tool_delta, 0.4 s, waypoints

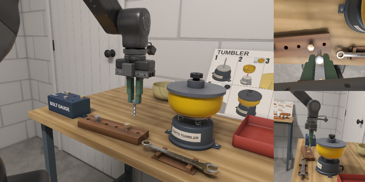R -4 186 619, 0 100 0, 86 0 -52, 16. Base. Camera 318, 0 25 97, 100 -1 0

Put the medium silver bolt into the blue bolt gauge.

R517342484500500506484 B500500500
